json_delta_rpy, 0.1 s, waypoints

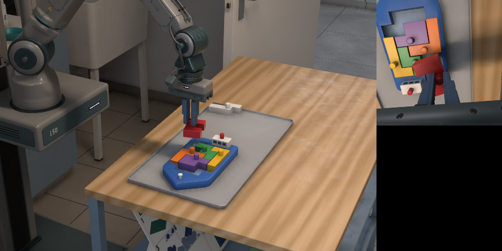R 566 42 109, 0 -1 -100, -100 2 0, 12. Base. Camera 1289 -1291 885, -43 78 -46, 88 48 0

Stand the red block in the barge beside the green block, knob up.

{"arm": {"position": {"x": 3.5, "y": 7.0, "z": -4.6}, "rotation": {"roll": 0.2, "pitch": -0.4, "yaw": -13.0}, "grip": 0.00}, "base": {"forward": 0.2, "left": 0.0, "turn_left": 0.0}}
